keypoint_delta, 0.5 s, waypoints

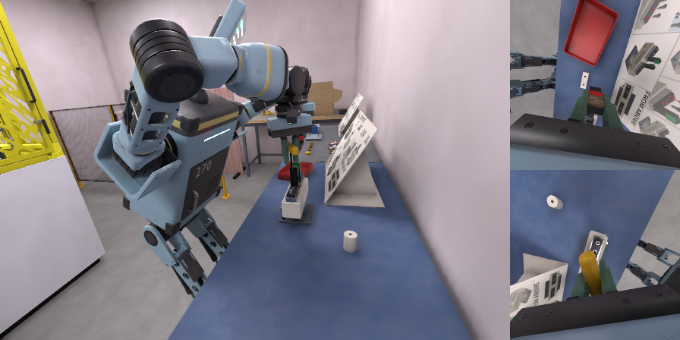R 82 212 625, 1 100 0, -98 1 -20, 17. L 160 210 905, 0 100 0, 95 0 -32, 24. Base. Camera 430, -4 35 94, 99 10 0

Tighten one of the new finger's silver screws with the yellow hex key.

R501501500466499512532499488 L500500500478501508523501493 B500500500
